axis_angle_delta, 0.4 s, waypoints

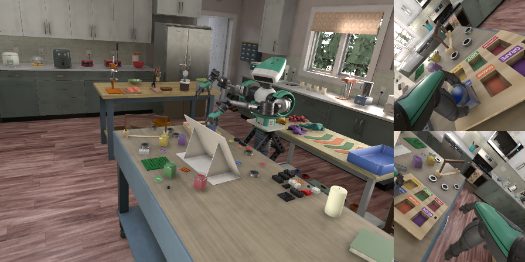R 443 -274 241, 0 0 -100, 100 -1 0, 96, tips 15 -12 123, 23 106 124, 6 106 125, -10 40 66, -21 39 60. L 501 5 78, 0 2 -100, -99 14 0, 50, tips 15 -15 124, 24 -80 125, 7 -80 125, -10 -43 56, -22 -42 51. Base. Camera 1552 1738 770, -44 -83 -34, -89 44 8

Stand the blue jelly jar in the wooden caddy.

right position: 0.0 0.0 0.0; thumb: 0.0 0.0 0.0; index: 0.0 0.0 0.0; middle: 0.0 0.0 0.0; ring: -0.1 0.0 0.0; little: 0.0 0.0 0.0
left position: 0.0 0.0 -0.9; gripper: 3.5; thumb: 0.2 -2.8 -0.6; index: -0.1 1.4 -0.2; middle: -0.1 1.5 -0.4; ring: 0.0 0.0 0.0; little: 0.1 0.1 0.1
base: 0.0 0.0 0.0
